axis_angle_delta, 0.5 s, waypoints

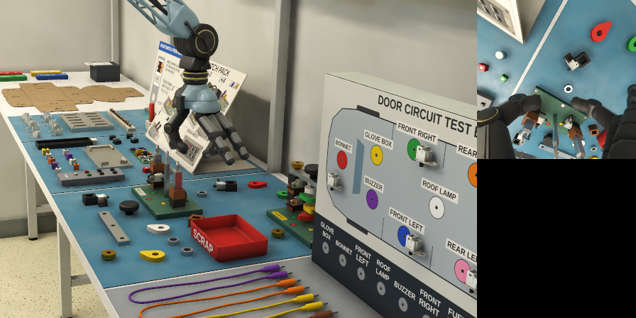R 755 141 96, 0 -3 -100, 39 -92 3, 49, tips 0 -37 158, 30 124 157, 0 35 160, -30 124 157. Base. Camera -37 -1268 564, 52 80 -28, 84 -54 4

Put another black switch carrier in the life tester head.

position: 7.4 -2.9 -5.1; rotation: 0.01 -0.01 -1.00 43.6; gripper: 4.9; thumb: 0.0 -0.1 0.1; index: 0.0 0.0 0.0; middle: 0.0 0.1 0.0; ring: 0.0 0.0 0.0
base: 0.0 0.0 0.0
